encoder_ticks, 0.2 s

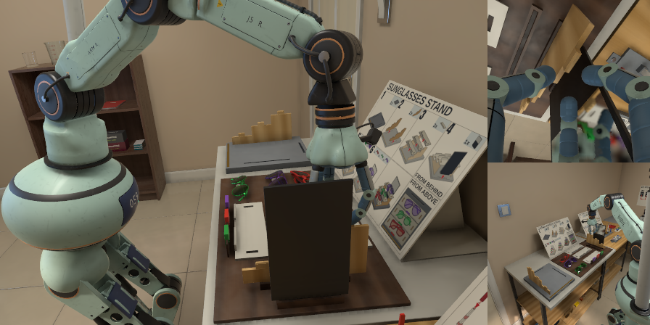R joints 32 47 61 -3 61 59, 531 -379 152, 0 -14 -99, 1 -99 14, 30, tips 0 -23 147, 20 11 147, -20 12 147. Torso joints 276. Base. Camera 386 -872 473, 0 92 -40, 100 -3 -9
2416,2584,2745,2011,2737,2721,30,0,-23,147,20,11,147,-20,12,147,276,0,0,2048

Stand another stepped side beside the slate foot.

2413,2599,2757,2007,2708,2728,30,0,-24,147,19,12,147,-20,12,146,276,0,0,2048
